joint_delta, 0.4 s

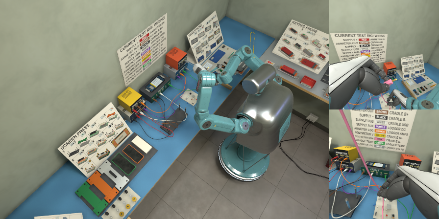R joints 138 -1 -86 98 -114 79 -52, 527 173 189, 16 55 -82, 98 -20 6, 0, tips 16 41 125, 17 51 125, 6 45 63. L joints 148 44 -45 72 -76 108 -117, 477 236 481, -2 -70 -72, -100 3 0, 0, tips 8 -35 124, 17 -54 126, 6 -46 63. Torso joints 91. Base. Camera 76 1067 1474, 35 -40 -85, -77 -64 -1

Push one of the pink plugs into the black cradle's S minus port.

R507508526532534517511500t500512496i502489496m500500500 L510515513522520514531501t504491497i501510497m500500500 B500500500
